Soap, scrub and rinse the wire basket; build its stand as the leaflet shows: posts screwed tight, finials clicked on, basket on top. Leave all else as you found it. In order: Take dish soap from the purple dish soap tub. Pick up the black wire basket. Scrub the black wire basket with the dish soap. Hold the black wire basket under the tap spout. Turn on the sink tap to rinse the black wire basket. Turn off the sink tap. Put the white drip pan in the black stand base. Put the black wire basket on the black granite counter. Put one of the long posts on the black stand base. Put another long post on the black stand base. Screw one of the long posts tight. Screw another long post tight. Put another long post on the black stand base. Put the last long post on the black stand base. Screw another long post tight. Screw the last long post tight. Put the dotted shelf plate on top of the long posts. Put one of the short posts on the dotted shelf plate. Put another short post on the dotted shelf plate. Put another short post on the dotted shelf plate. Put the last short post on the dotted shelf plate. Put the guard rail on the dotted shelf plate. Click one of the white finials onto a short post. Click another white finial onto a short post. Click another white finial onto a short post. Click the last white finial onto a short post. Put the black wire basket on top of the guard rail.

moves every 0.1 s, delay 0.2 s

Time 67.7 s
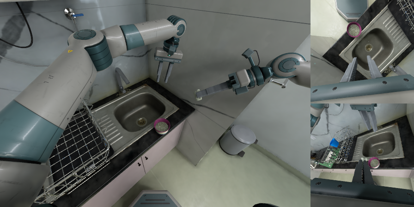C546 R543584341421559517558561554003e655543268 L506596385482598498402482493036e446534337 E500546

B473534509
B468541510
B464547511
L499500499 B461551512
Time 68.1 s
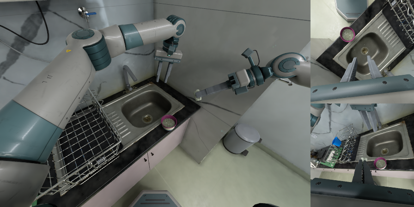C546 R542583341422560518558561554003e655543269 L505596385483598499402483493036e446534337 E500546

B458553514
B457555514
B456555514
B457554513
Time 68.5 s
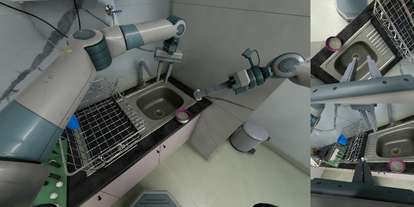C546 R543583341422560517558561554003e656543269 L506596386483598499402483493036e447534337 E500546

B459552513
B462548512
B466543511
B471537509
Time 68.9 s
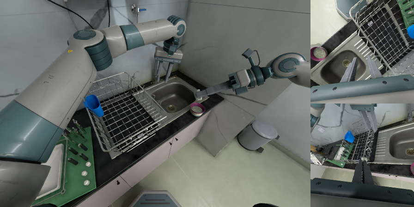C546 R544583341422560518558560554003e660543271 L506596386483599499402483493036e451534340 E500546

B477530507
B484521505
B490513504
B496506502
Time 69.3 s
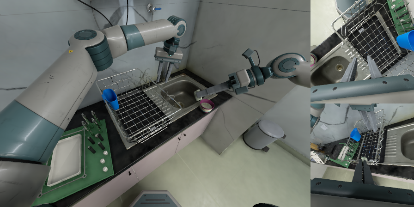C546 R544583342422560518558560554003e658544270 L507596386483599499402483493036e449535339 E500546

B496507501
B492513503
R497498497500500500500 B486524505
R492496494 B481533507
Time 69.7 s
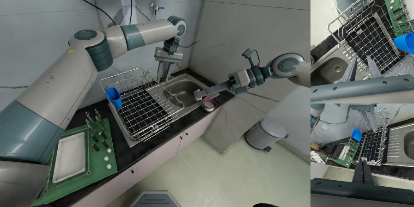C546 R543584341421559517558561554003e654543268 L506597386482598498402482493036e446534336 E500546

B476541509
B471547511
B468553512
B466557513
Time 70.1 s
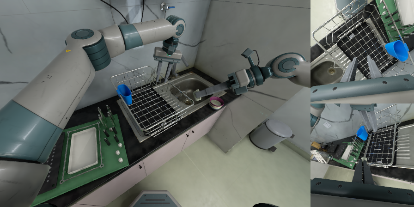C546 R542583341422560517558561554003e656543269 L505596386483599499402483493036e446534338 E500546

B464559513
B463560514
B464560514
B465558514
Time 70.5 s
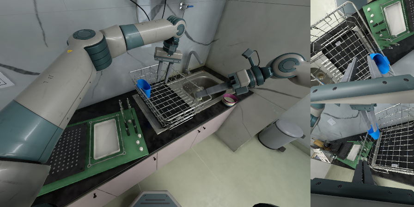C546 R543583341421559517558561554003e656543269 L506596386483598499402483493036e447534337 E500546

B467555513
B469550511
B473544510
B477537509
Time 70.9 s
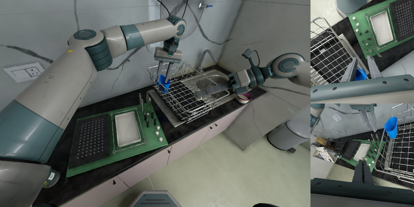C546 R544583341422560517558561554003e657544269 L507596386483599499402483493036e449534338 E500546

B483530507
B488521504
B494511502
B497505502
